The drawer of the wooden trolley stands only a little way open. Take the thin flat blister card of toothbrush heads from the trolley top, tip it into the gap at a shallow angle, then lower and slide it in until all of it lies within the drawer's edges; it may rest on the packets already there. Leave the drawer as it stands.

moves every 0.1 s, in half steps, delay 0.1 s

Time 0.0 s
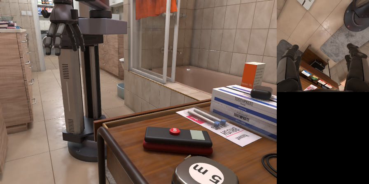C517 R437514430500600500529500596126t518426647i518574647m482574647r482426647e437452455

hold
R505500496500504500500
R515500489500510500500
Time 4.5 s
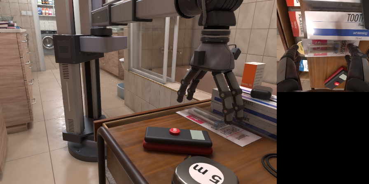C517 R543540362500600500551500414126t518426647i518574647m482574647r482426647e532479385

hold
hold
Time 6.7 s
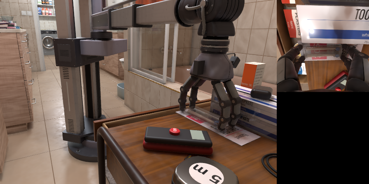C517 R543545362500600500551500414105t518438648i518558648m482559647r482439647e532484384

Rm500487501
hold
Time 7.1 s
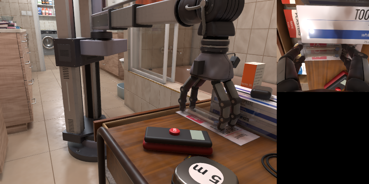C517 R543545362500600501551500414104t518438648i518558648m482558647r482439647e532484384

R500484500e500484503
R500474500e500474503
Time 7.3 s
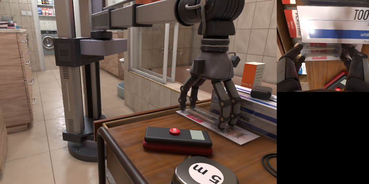C517 R543544362500600501551500414104t518438648i518558648m482558647r482439647e532482384

R500474500e502474501
R500484500e502484501
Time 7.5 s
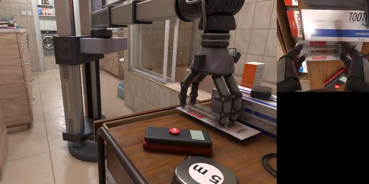C517 R543541362500600500551500414104t518438648i518558648m482558647r482439647e532479385

hold
hold
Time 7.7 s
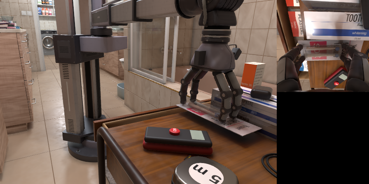C517 R543540362500600500551500414104t518438648i518558648m482558647r482439647e532478385

R491500506
R478500516500498500500
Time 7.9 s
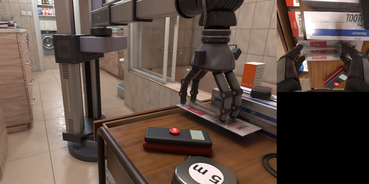C517 R542540362500600500551500414104t518438648i518558648m482558647r482439647e532479385

R457498528500494500500
R436500537500486500500
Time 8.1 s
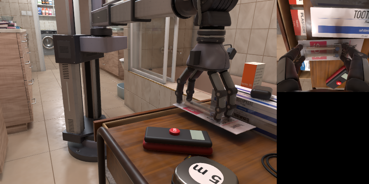C517 R538540365500600500552500415104t518438648i518558648m482558647r482439647e528478388

R417500539500468500500
R408500535500452500500
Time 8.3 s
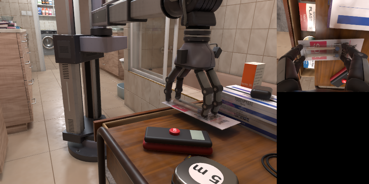C517 R529540370500600500561500421104t518438648i518558648m482558647r482439647e520479393

R420500528500444500500
R437498526498440499500
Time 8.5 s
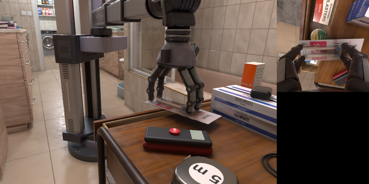C517 R520540373501600500577500436104t518438648i518558648m482558647r482439647e511479397

R452500525497440498500
R464500526496440495500
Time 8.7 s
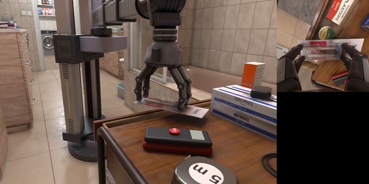C517 R515540376502600499589498454104t518438648i518558648m482558647r482439647e506478400

R476500527497438490500
R489498529499440487500
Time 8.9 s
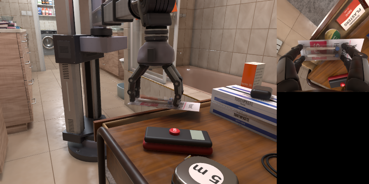C517 R512540379506600499597494476104t518438648i518558648m482558647r482439647e501479403

R505496534499442484500
R522494538500442483500
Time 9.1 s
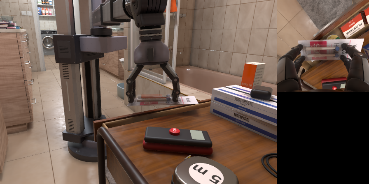C517 R513540382511599500599489498104t518438648i518558648m482558647r482439647e498478406

R543494539503442482500
R566494538504446481500
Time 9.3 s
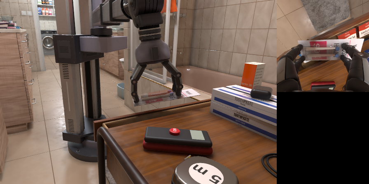C517 R515539386516599503598484514104t518438648i518558648m482558647r482439647e498478408

R589492535506454482500
R599492527505468486500
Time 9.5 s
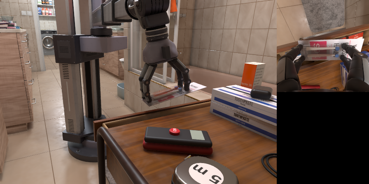C517 R527538391523597509590475536104t518438648i518558648m482558647r482439647e504479409

R595494515503482492500
R587496509502490497500
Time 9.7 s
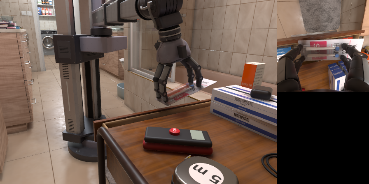C517 R537537393525596512586472543104t518438648i518558648m482558647r482439647e512478408

R560498502
R536500499501500498500
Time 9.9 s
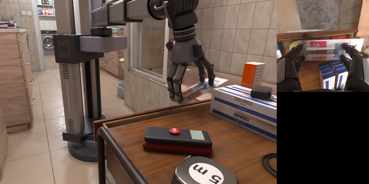C517 R544537393525596513585472544104t518438648i518558648m482558647r482439647e519478408

R517500500
R506500499
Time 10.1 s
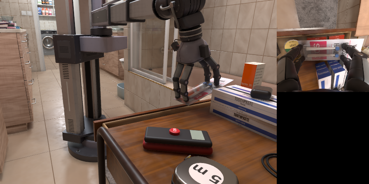C517 R547537393526596514585471544104t518438648i518558648m482558647r482439647e520478407

hold
hold
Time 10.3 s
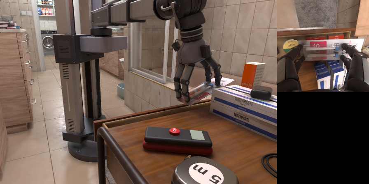C517 R547537393526596514585471544104t518438648i518558648m482558647r482439647e521479407

hold
R497504500
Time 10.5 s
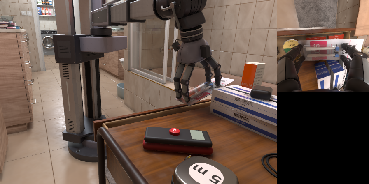C517 R547537393526596514585471544104t518438648i518558648m482558647r482439647e521478407

R500518500t500506501i500488501r500519502e499518502
R500534500e500534500
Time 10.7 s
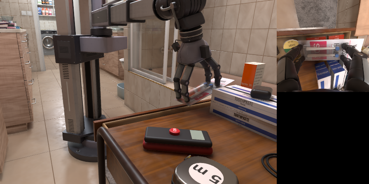C517 R547539393526596513585471544104t518438648i518558648m482558647r482439647e520480407

R500548500e502542501
R500552500e502544501
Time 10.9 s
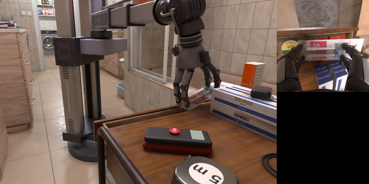C517 R547542393526596513585471544104t518438648i518558648m482558647r482439647e521482407

R500550500e502544501
R500540500e498542499
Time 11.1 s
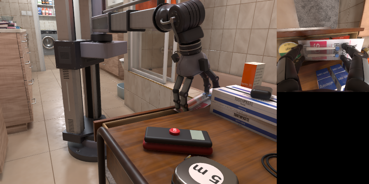C517 R547547393525596513585471544104t518438648i518558648m482558647r482439647e521487407

R500524500e498524499
hold
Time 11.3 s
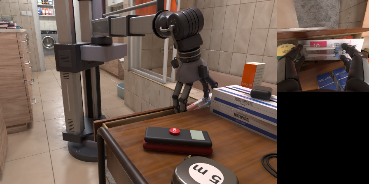C517 R547552393526596513585471544104t518438648i518558648m482558647r482439647e520493407

hold
hold
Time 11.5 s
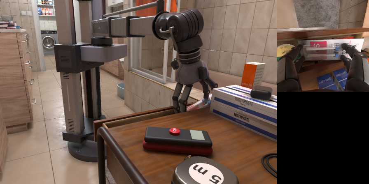C517 R547552393526596513585471544104t518438648i518558648m482558647r482439647e520493407

hold
R497502498498500503500
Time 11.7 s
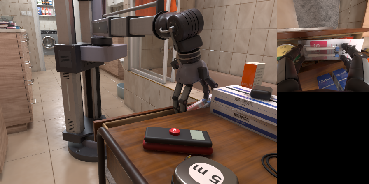C517 R547552393526596513585471544104t518438648i518558648m482558647r482439647e520493407

R494504498495500506500
R489506495495500511500
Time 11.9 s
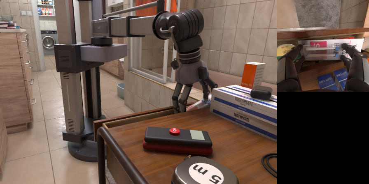C517 R546552393524596512586473544104t518438648i518558648m482558647r482439647e521493408

R484508491491500516500
R483508490491500519500
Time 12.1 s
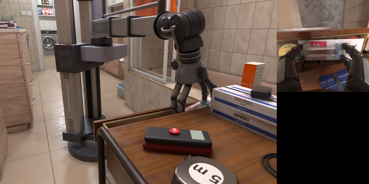C517 R545553392520597510587478545104t518438648i518558648m482558647r482439647e522493408

R483506493490500520500
R483506490489500519500
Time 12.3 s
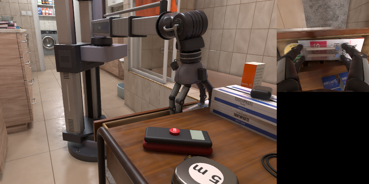C517 R542554390511599506588488545104t518438648i518558648m482558647r482439647e524493409

R484502491490500517500
R487502493492500514500
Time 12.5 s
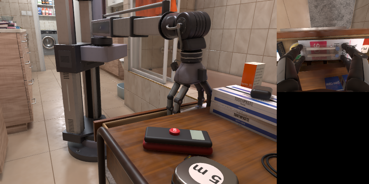C517 R540554389504600502589495546104t518438648i518558648m482558647r482439647e526493410

R492500497496500509500
R497500498
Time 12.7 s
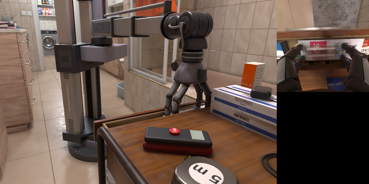C517 R539554389501600501589499546104t518438648i518558648m482558647r482439647e527493411

R498500499499500502500
Rr500519502
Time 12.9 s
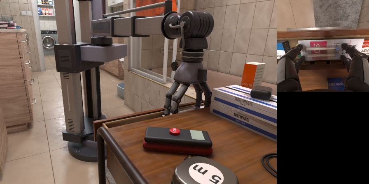C517 R539554389500600500589500546104t518438648i518558648m482558647r482439647e528493411

hold
hold
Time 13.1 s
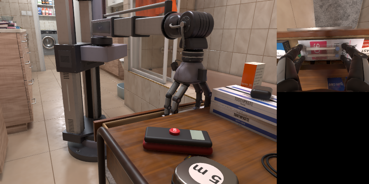C517 R539554389500600500589500546104t518438648i518558648m482558647r482439647e528493411

R500502500
R500504500
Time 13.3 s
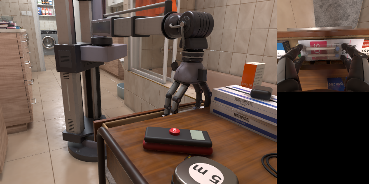C517 R539554389500600500589500546104t518438648i518558648m482558647r482439647e528493411

R500506500
R500506500
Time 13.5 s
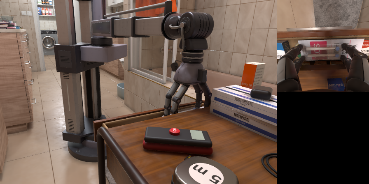C517 R539555389500600500589500546104t518438648i518558648m482558647r482439647e528493411

R500508500
R500508500
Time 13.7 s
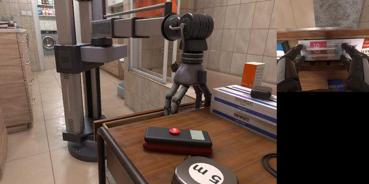C517 R539555389500600500589500546104t518438648i518558648m482558647r482439647e528494411

R500508500
R500508500
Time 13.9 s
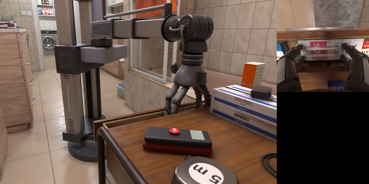C517 R539556389500600500589500546104t518438648i518558648m482558647r482439647e528495411

R500508500
R500506500
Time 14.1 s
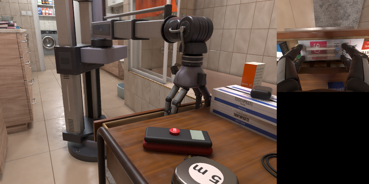C517 R539557389500600500589500546104t518438648i518558648m482558647r482439647e528496411

R500504500
R500498500
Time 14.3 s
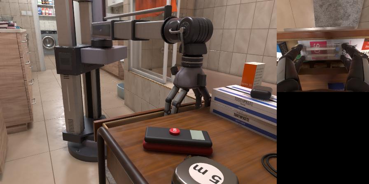C517 R539558389500600500589500546104t518438648i518558648m482558647r482439647e528496411

hold
hold
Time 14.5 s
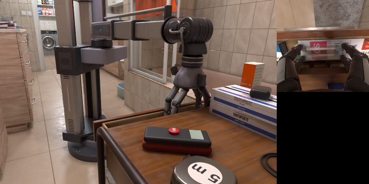C517 R539557389500600500589500546104t518438648i518558648m482558647r482439647e528496411

hold
hold
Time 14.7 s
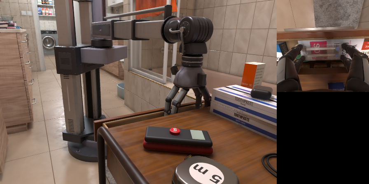C517 R539557389500600500589500546104t518438648i518558648m482558647r482439647e528496411

Rt500504500i500491501m500491501r500514502
Rt500501500i500497500m500497500r500504500
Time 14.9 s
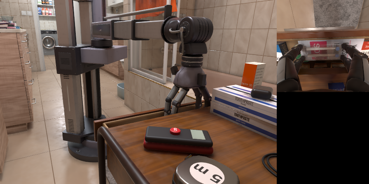C517 R539557389500600500589500546104t518438648i518558648m482559647r482439647e528496411

Rt500499500i500501500m500501500r500499500
Rt500498500i500501500m500501500r500499500
Rt500498500i500502500m500502500r500498500
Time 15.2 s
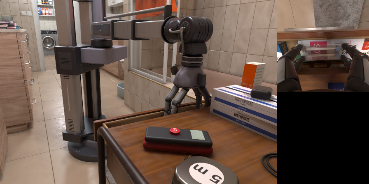C517 R539557389500600500589500546108t518436648i518560647m482560647r482437647e528496411

Rt500498500i500502500m500502500r500498500
Rt500497500i500505500m500505500r500496500
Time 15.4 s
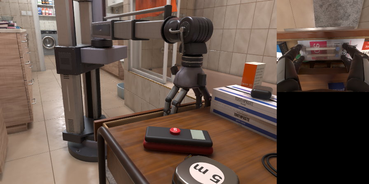C517 R539557389500600500589500546110t518435648i518561647m482561647r482436647e528496411

Rt500497499i500505500m500505500
Ri500504500m500504500
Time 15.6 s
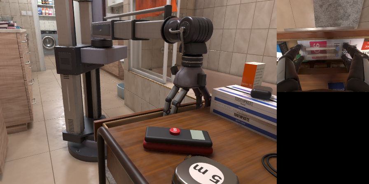C517 R539557389500600500589500546116t518433648i518565647m482565647r482433647e528496411

Rm500502500
Ri500501500
Ri500501499m500501500
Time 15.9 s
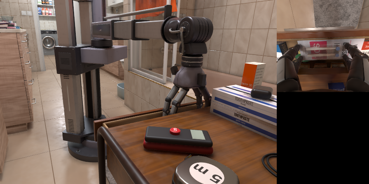C517 R539557389500600500589500546119t518432647i518567647m482568647r482432647e528496411

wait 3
R500490500e500490500
R500476500e500476500
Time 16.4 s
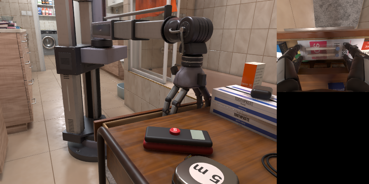C517 R539557389500600500589500546120t518432647i518567646m482568647r482432647e528495411

R500460500e500464500
R500448500e500458500
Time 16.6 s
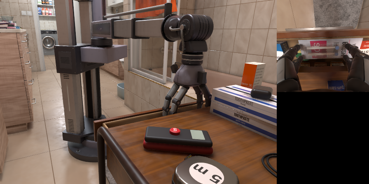C517 R539554389500600500589500546120t518432647i518567646m482568647r482432647e528491411

R500440500e500454500
R500442500e500456500
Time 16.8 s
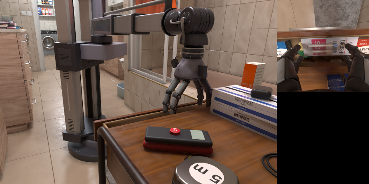C517 R539549389500600500589500546120t518432647i518567646m482568647r482432647e528486411

R500442500e500456500
R500442500e500456500
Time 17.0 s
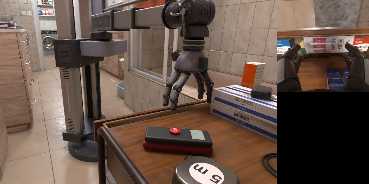C517 R539545389500600500589500546120t518432647i518567646m482568647r482432647e528484411

R500444500e500456500
R500448500e500456500
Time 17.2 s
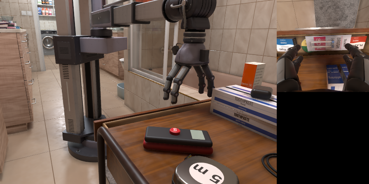C517 R539539389500600500589500546120t518432647i518567646m482568647r482432647e528476411

R500460500e500460500
R500478500e500478500
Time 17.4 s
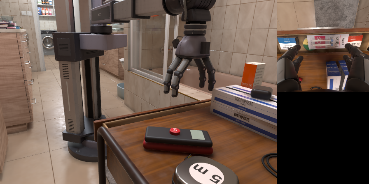C517 R539534389500600500589500546120t518432647i518567646m482568647r482432647e528472411

hold
hold
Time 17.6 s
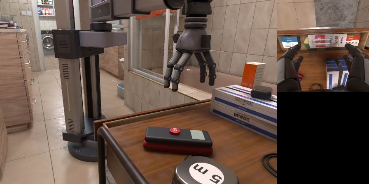C517 R539532389500600500589500546120t518432647i518568646m482568647r482432647e528471411

hold
hold
